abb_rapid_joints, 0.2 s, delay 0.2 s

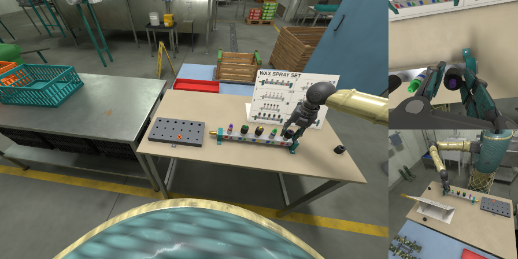R joints 109 67 65 113 94 80 -112, 665 -385 68, 0 1 -100, -41 -91 -1, 43. Torso joints 641. Base. Camera 128 11 618, 66 10 -74, 15 -99 0
MoveAbsJ [108.6,67.2,65.2,112.5,94.2,79.6,-112.2], vmax, fine, tool0;
g_MoveTo 43.1;
Set_torso [641.2];
Set_base [0.0,0.0,0.0];

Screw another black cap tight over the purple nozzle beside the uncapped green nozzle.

MoveAbsJ [108.6,67.3,65.2,112.6,94.1,79.4,-112.7], vmax, fine, tool0;
g_MoveTo 20.1;
Set_base [0.1,0.0,0.0];
